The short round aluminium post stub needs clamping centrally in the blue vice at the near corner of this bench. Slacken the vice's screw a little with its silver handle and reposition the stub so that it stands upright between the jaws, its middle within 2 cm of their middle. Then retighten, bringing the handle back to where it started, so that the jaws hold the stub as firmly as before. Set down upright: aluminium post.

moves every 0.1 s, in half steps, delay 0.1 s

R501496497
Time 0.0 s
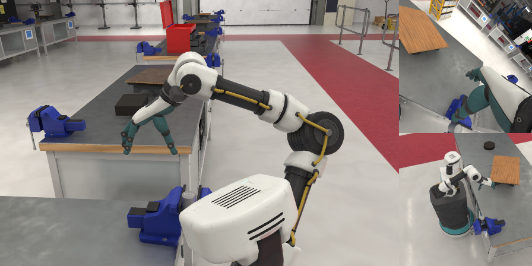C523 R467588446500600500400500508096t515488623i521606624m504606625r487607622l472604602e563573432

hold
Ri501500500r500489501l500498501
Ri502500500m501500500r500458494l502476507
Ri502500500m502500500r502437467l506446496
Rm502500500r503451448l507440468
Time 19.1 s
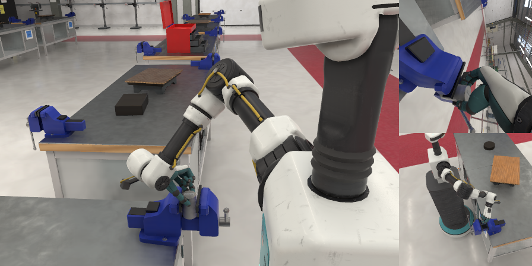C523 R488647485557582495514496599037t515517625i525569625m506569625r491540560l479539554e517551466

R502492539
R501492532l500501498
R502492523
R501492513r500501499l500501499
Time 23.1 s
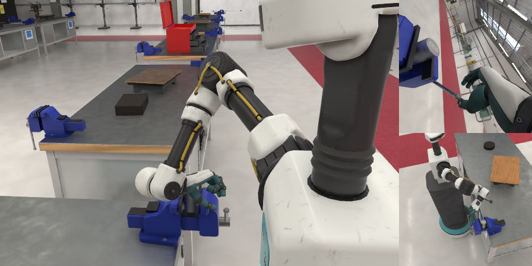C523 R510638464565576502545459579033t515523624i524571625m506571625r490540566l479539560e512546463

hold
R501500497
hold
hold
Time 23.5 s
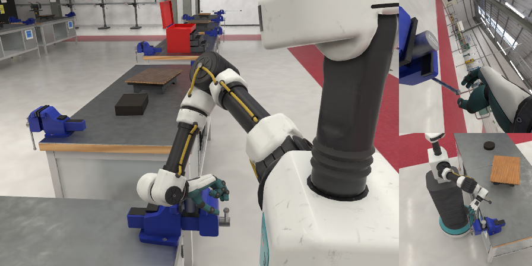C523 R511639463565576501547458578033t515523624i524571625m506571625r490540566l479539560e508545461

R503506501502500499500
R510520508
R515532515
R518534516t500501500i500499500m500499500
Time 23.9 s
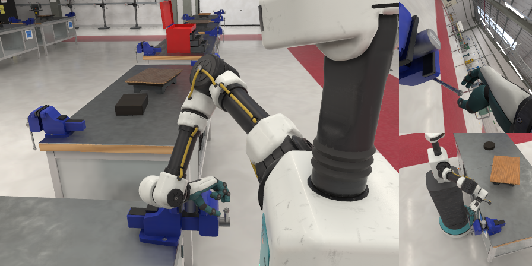C523 R512642464566575502547458578033t515523624i524571625m506571625r490540566l479539560e508547461

R517530514t500505500i500495500m500496500
R514524511
R510516507t500502500i500499500m500499500
Rt501505499i499498499m500498499r500500499l500500499
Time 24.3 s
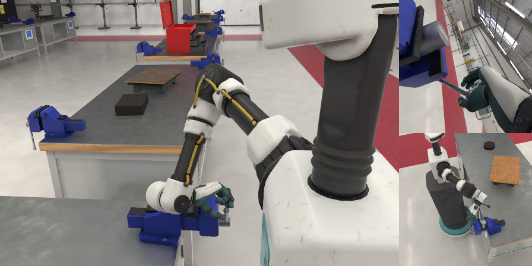C523 R515648468566576502547458578025t515527624i524567625m506568625r490540566l479539560e510553464

Rt500502500i500498500m500499500r499500500l501500500
Rt501506499i500496500m500497500r500500498l500500499
Rt500502501m500497501r500500501l500500501
Ri500496500m500496500
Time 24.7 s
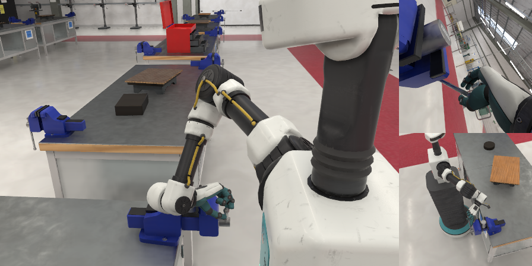C523 R516649468565576502546458578019t516531623i524564625m506566625r490540565l479539559e511554465

Rt499501501i500496500m500496500
Rt500504500i500496500m500495500
Rt500505500i500496500m500496500
Rt500505500i500496500m500495500
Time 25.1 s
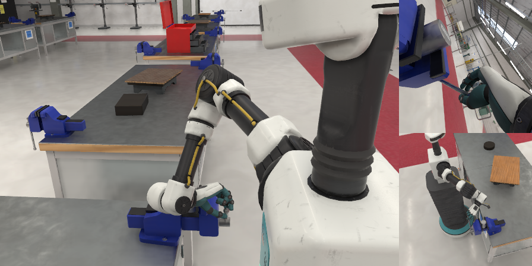C523 R516649468565576502547458578012t515533625i524560625m506560625r490540566l479539560e511554465

Rt500500499i500501500m500495500
Rt500499499m500495500
R501498497m500495500
Rt500501500i500499500m500500499
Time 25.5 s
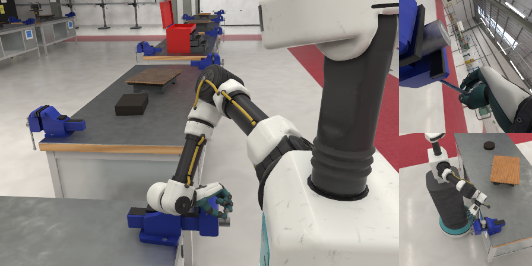C523 R516649468565576502547458578010t515533624i524560625m506555626r490540566l479539560e511554465

Rt500506498i499497499m500499498r500500499l500500499
Rt500508498i499496499m500498498r500500497l501500497
R500494500
R500490504i500496499m500497499r500500497l501500497
R499488507t500509498r500500497l501500497
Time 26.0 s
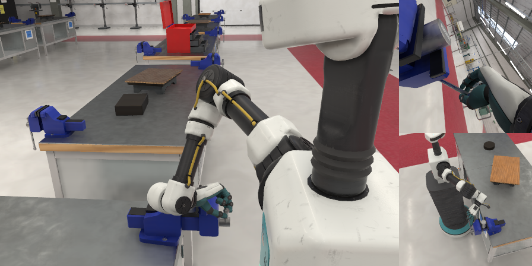C523 R516649468565576502547458578008t515534624i523559625m506554624r490540564l479539558e511554465

R499490507r500500497
R500490504t501510497m499497499r500500497l500500498
R499492503i499497499m499496498r500500497l500500498
R499494503l500500498
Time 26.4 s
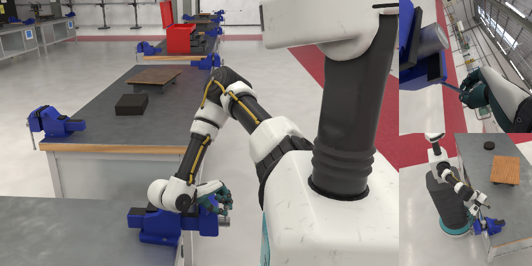C523 R516648469565576502547458578007t515534624i524558625m506554625r490540560l479539555e517556467

Rt501511497i499496499m500496498r500501498l500501498
Rt501512496i499495498m500495498
Rl500501499
Rr499501499l500501499
Rt501509497i500497499m500497498
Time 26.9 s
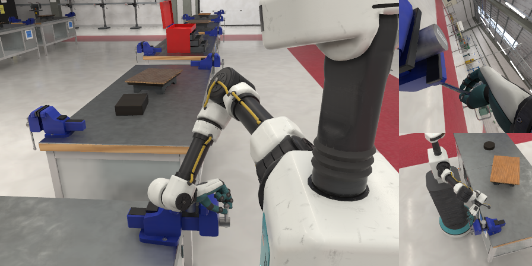C523 R516647470565576502547458578006t515535624i524557625m506554625r490541557l478541551e518557468

Rt500503500i500499500m500499500r501500500
Rt500499500i500502500m500502500r501499501l500499501
Rt500497500i500504500m500504500
Rt500495500i500506500m500507500
Rt500492499i500507500m500512500r499499502l501499503
Rt500495500r499501505l501499504
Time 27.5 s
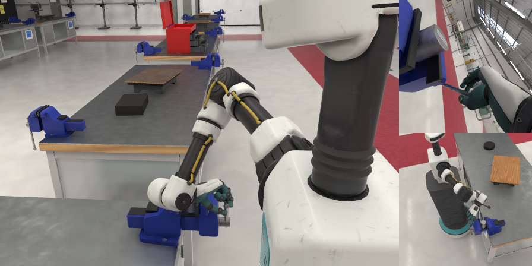C523 R516647470565576502547458578016t515530624i524563625m506560625r491540558l478540552e518557468

Rm500505500r499501505l500500503
R498492495t500494501i500507501m500507501r500500503l500500502
R490476487t500483500i500518500m500518500r500500502l500500502
R480458480t500479500i500522500m500521500r500500502
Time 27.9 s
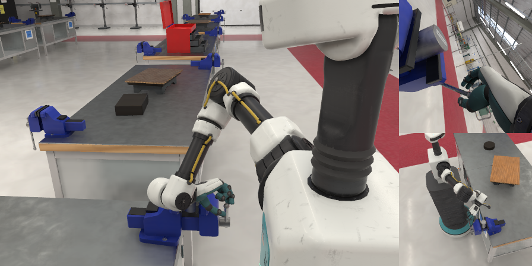C523 R516646470565576502547458578032t515523625i524570625m506571625r490540563l479539557e518557468

R472444473r500500502l500500502
R471436469i500507500r500500502l500500502
R467424466
R467420465
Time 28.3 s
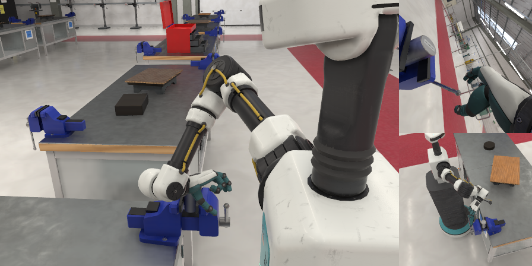C523 R511636465565576502547458578070t515504624i524589625m506589625r490540566l478539559e515549465

R473434470
R484456479
R493480490
hold
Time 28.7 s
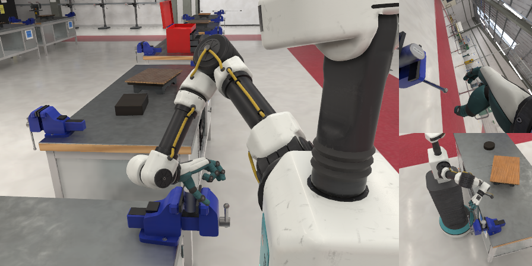C523 R506624460565576502546458578070t515504624i524589625m506589625r490540566l478539559e510536458

R499498498
hold
hold
hold
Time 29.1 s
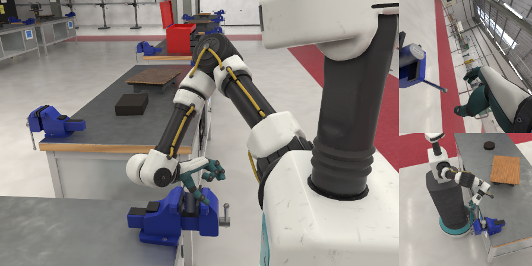C523 R506624460565576502547458578070t515504624i524589625m506589625r490540566l478539559e509535457

hold
hold
hold
hold
